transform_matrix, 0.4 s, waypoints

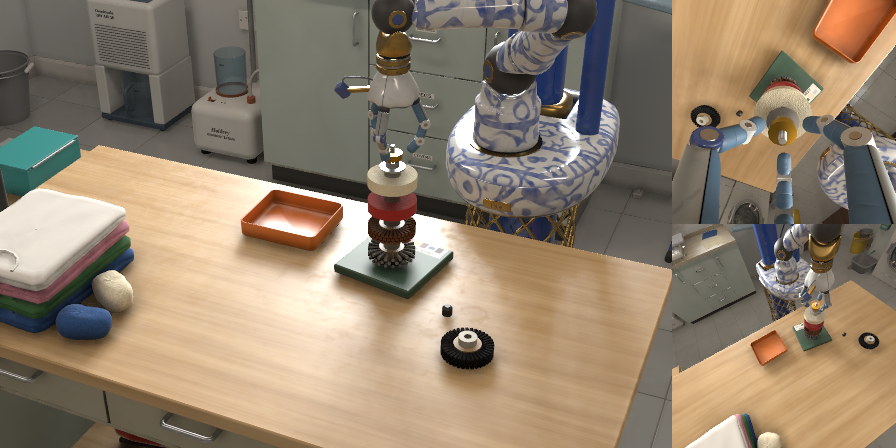R 476 -95 266, 0 1 -100, -100 2 0, 50, tips 0 -33 147, 29 16 147, -29 17 147. Base. Camera 2023 522 1105, -77 -37 -52, -42 91 -2
matrix: -0.020 -1.000 -0.002 0.476 -1.000 0.020 0.007 -0.095 -0.007 0.002 -1.000 0.266; gripper: 0.050; thumb: 0.000 -0.033 0.147; index: 0.029 0.016 0.147; middle: -0.029 0.017 0.147
base: 0.000 0.000 0.000

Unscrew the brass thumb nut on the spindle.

matrix: -0.020 -1.000 -0.002 0.477 -1.000 0.020 0.004 -0.096 -0.004 0.002 -1.000 0.257; gripper: 0.023; thumb: 0.000 -0.021 0.146; index: 0.017 0.010 0.146; middle: -0.019 0.011 0.146
